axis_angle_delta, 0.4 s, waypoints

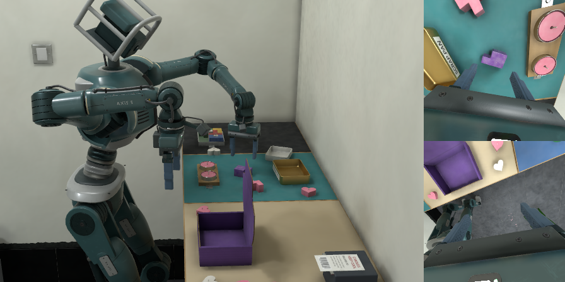R 292 -497 301, 0 0 -100, 0 -100 0, 110. L 450 201 81, 0 1 -100, -96 26 0, 73. Base. Camera 511 -1891 929, -8 93 -36, 100 9 0

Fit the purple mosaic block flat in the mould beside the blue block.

right position: 0.0 0.0 0.0
left position: 0.3 -0.7 -1.8; rotation: -0.11 0.01 -0.99 4.9
base: 0.0 0.0 0.0
